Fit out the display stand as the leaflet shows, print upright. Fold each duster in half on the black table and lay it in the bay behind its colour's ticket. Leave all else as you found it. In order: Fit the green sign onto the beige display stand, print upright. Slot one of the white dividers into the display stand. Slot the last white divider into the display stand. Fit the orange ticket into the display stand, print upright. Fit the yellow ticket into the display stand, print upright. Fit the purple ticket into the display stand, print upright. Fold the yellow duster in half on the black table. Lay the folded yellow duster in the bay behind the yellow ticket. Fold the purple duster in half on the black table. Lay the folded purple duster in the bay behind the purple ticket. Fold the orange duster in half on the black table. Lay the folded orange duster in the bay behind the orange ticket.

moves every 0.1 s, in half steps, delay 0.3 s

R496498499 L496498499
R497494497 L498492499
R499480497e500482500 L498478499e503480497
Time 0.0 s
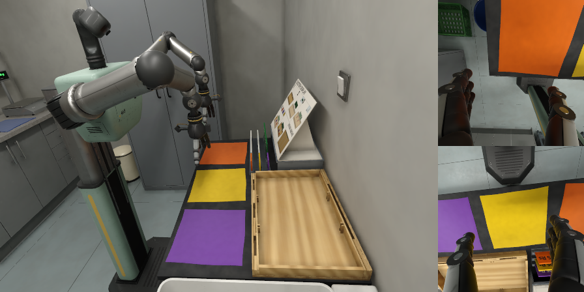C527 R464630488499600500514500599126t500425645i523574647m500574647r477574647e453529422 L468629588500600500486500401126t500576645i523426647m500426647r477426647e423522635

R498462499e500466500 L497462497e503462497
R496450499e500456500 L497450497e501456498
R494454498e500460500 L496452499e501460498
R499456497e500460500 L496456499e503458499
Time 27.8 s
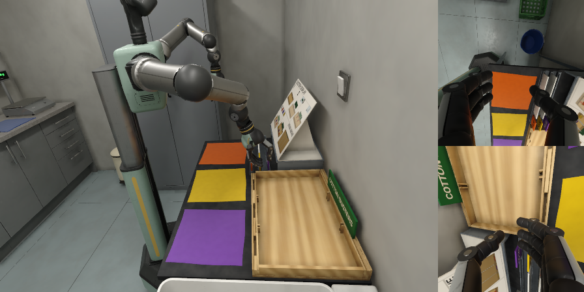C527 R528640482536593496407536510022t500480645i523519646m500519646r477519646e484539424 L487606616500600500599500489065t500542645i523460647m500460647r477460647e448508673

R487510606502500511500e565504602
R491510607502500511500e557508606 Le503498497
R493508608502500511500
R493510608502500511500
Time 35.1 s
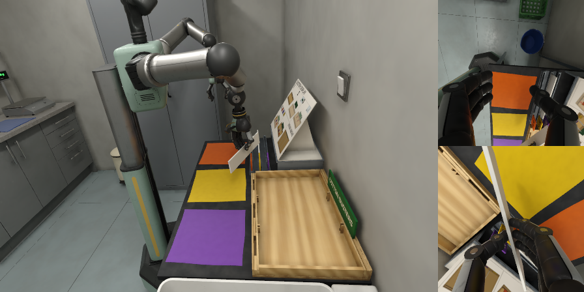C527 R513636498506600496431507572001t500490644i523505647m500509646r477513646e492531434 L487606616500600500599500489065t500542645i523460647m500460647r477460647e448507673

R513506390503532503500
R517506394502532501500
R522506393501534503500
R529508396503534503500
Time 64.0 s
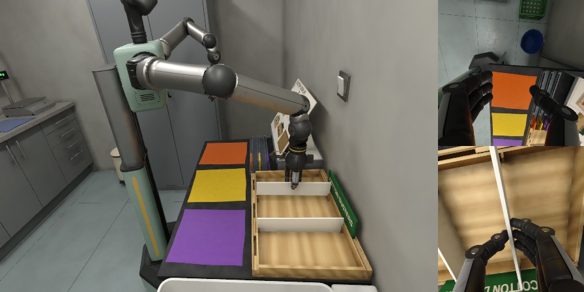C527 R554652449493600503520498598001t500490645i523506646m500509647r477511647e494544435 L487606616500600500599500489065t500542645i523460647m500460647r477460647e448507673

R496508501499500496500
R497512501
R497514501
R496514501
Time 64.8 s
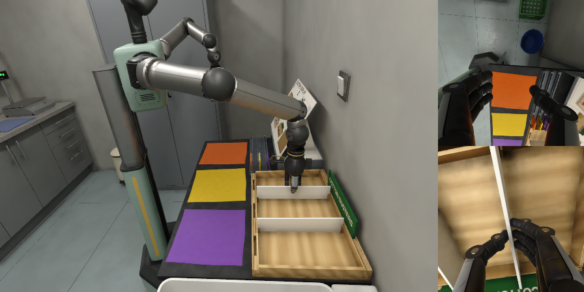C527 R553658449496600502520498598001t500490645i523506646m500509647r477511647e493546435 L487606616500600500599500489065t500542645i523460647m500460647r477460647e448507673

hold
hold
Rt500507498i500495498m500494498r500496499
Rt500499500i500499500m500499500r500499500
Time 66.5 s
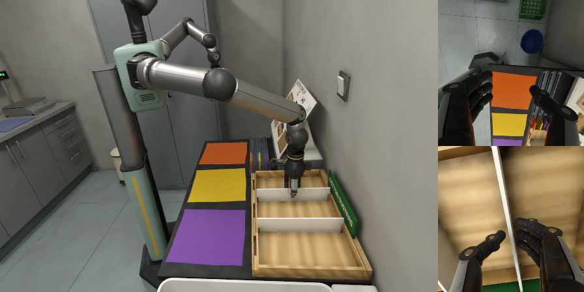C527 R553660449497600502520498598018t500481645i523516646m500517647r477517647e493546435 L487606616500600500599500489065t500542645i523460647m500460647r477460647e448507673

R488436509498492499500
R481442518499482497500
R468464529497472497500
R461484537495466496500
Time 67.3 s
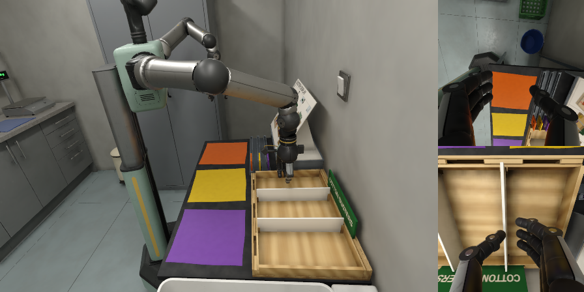C527 R546645455500600499497501600018t500481645i523516646m500517647r477517647e487537428 L487606616500600500599500489065t500542645i523460647m500460647r477460647e448507673

R458490538497462497500
R460490539495464496500
R460492541495464496500
R463492542497462497500
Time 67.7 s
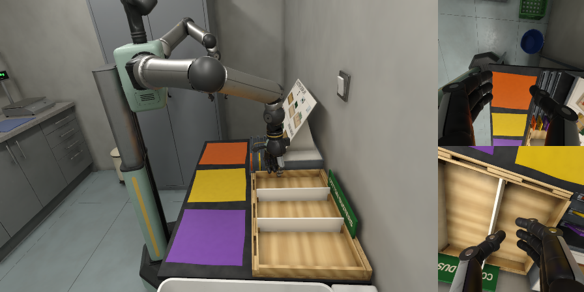C527 R538643464503600496468504595018t500482645i523516646m500517647r477517647e485535426 L487606616500600500599500489065t500542645i523460647m500460647r477460647e448507673

R465494543497462497500
R466494545495462496500
R468496548495462496500
R470498549495464496500
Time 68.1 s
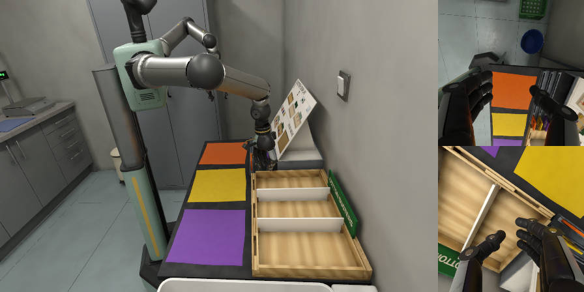C527 R531642473507600495443508582018t500482645i523516646m500517647r477517647e485534426 L487606616500600500599500489065t500542645i523460647m500460647r477460647e448507673

R471498551497464497500e521492525
R473500552497462497500e525492530
R475500552496462494500e526496533
R476502555496464494500
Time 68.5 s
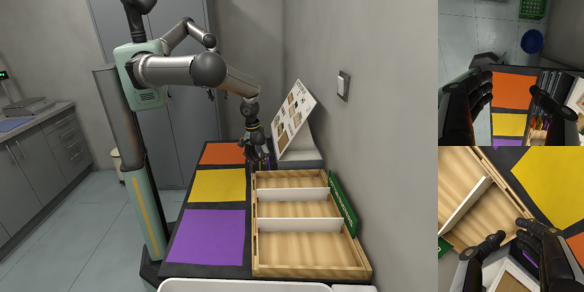C527 R524642483512599494423513562018t500482645i523516646m500517647r477517647e489533430 L487606616500600500599500489065t500542645i523460647m500460647r477460647e448507673

R477506558495464496500
R480506561497464497500
R481508559497464497500
R483506551497468497500
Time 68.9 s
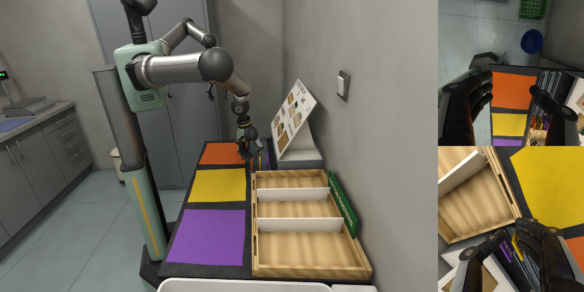C527 R519642495517598495409518538018t500482645i523516646m500517647r477517647e495533438 L487606616500600500599500489065t500542645i523460647m500460647r477460647e448507673

R489504536497478497500
R492502521499488497500
hold
hold
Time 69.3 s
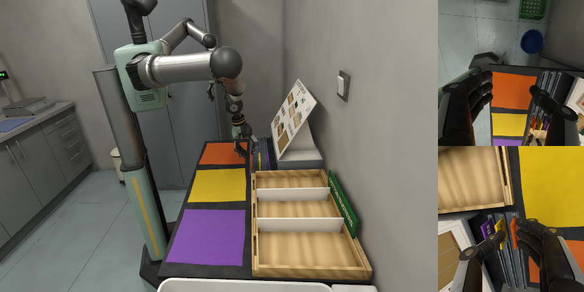C527 R516644507520598497403520514018t500482645i523516646m500517647r477517647e501534447 L487606617500600500599500489065t500542645i523460647m500460647r477460647e448507673

hold
hold
hold
R501498498
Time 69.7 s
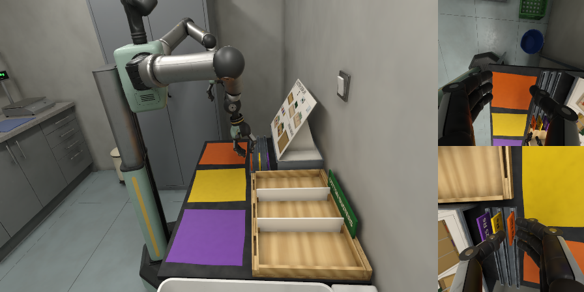C527 R516644508521598497403521511018t500482645i523516646m500517647r477517647e501534448 L487606617500600500599500489065t500542645i523460647m500460647r477460647e448507673

hold
hold
hold
R503512516
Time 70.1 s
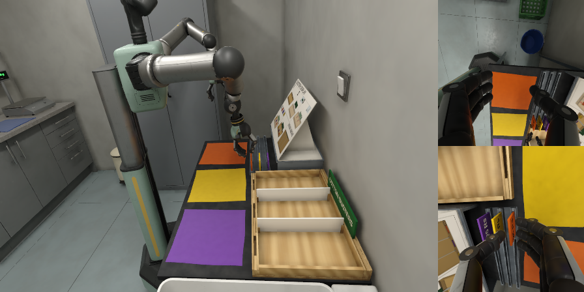C527 R516644508521598497403521511018t500482645i523516646m500517647r477517647e501534448 L487606617500600500599500489065t500542645i523460647m500460647r477460647e448507673

R510526531e520516539
R514538533e517518540
R515546524502500501500
R510546512
R506534500
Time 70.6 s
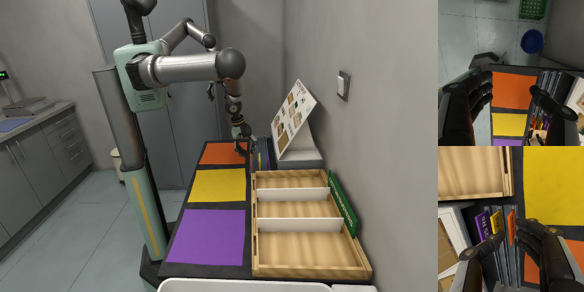C527 R518648512521598497403521511018t500482645i523516646m500517647r477517647e504537454 L487606616500600500599500489065t500542645i523460647m500460647r477460647e448507673

R501520496
hold
hold
hold
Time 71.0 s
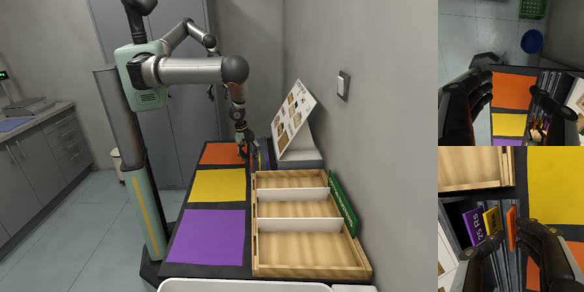C527 R520657515520598498403520511018t500482645i523516646m500517647r477517647e505542456 L487606617500600500599500489065t500542645i523460647m500460647r477460647e448507673

hold
Rt500502500i500499501m500498500r500498500
Rt500505500i500496501m500495500r500495500
Rt500505500
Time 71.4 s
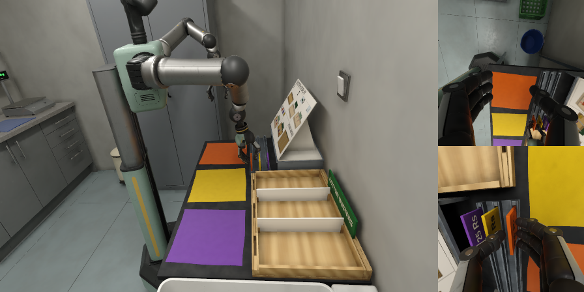C527 R520657515520598498403521511018t500482645i523516646m500517647r477517647e505542456 L487606617500600500599500489065t500542645i523460647m500460647r477460647e448507673

Rt500505500i500494500m500495500r500495500
Rt500505500i500494500m500495500r500495500
Rt500505500i500494500m500495500r500495500
Rt500501500i500494500m500495500r500495500
Rt500504498i500497498m500498499r500498499
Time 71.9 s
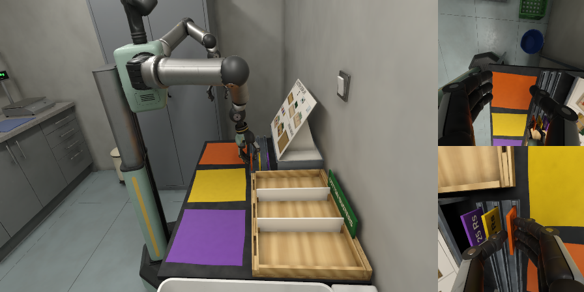C527 R520657515520598498403521511007t500487645i523512647m500511647r477511647e505542456 L487606617500600500599500489065t500542645i523460647m500460647r477460647e448507673

Rt500510495i500495497m500496498r500496498
Rt500517492i500493496m500494497r500494497
Rt500517492i500492497m500493497r500493497
Ri500491496m500492496r500492496
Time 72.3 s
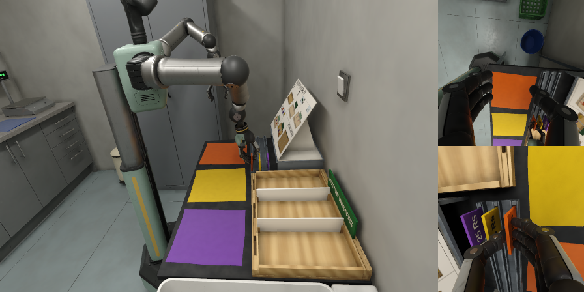C527 R520657515520598498403521511004t500487646i523509647m500509647r477509647e505542456 L487606617500600500599500489065t500542645i523460647m500460647r477460647e448507673

R498496499
R498480499
R498460499m500492497r500492497
R494442498
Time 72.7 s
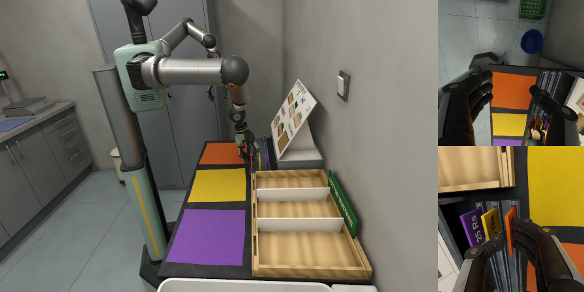C527 R520657515520598498403520511002t500489645i523509647m500509646r477509646e505542456 L487606617500600500599500489065t500542645i523460647m500460647r477460647e448507673

R491430497
R485420482e485448476
R483420458499500502500e472446454
R484450428501500504500e455470424
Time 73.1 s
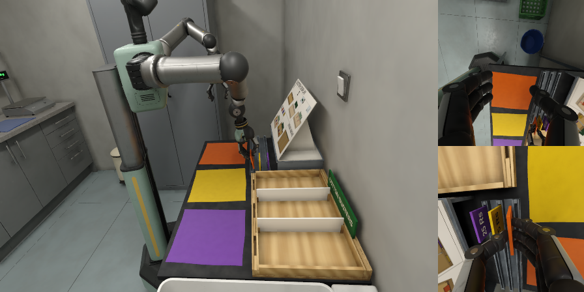C527 R520648515521598498403521511001t500490644i523509647m500509647r477509647e504535453 L487606617500600500599500489065t500542645i523460647m500460647r477460647e448507673

R487482402500500506500e441494404
R488498387500500506500e428506399
R490500386500500506500e417514400
R489500390500500506500e412532408
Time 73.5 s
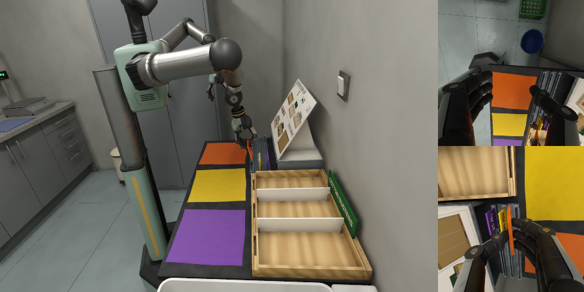C527 R517635504519598498402519511001t500490644i523509647m500509647r477509647e494528438 L487606617500600500599500489065t500542645i523460647m500460647r477460647e448507673

R488498391500500506500
R488500391500500506500
R490498392500500506500
R490498392500500506500t500513494m500491496r500490496
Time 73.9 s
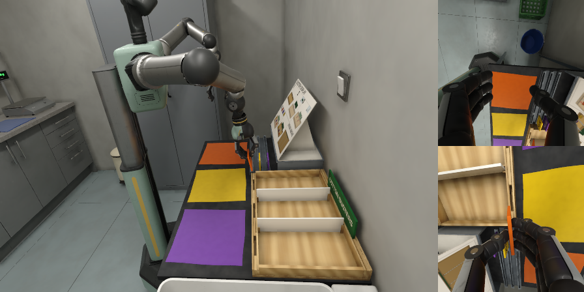C527 R515635479514599499402514511001t500490644i523509647m500509647r477509647e475533417 L487606616500600500599500489065t500542645i523460647m500460647r477460647e448507673

R489498390500500506500
R490498394500500506500
R490500394500500506500
R488500391498500506500
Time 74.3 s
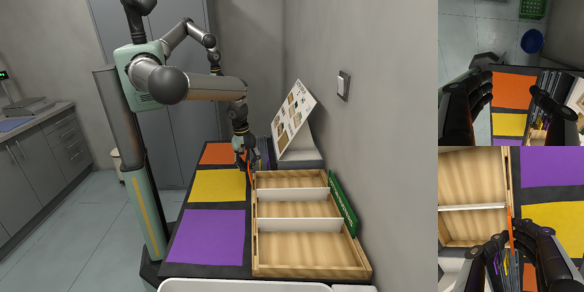C527 R512635455509600500401509511001t500490644i523509647m500509647r477509647e455539406 L487606616500600500599500489065t500542645i523460647m500460647r477460647e448507673

R490498394498500506500
R490498394500500506500
R488498391500500506500
R488498391501500504500
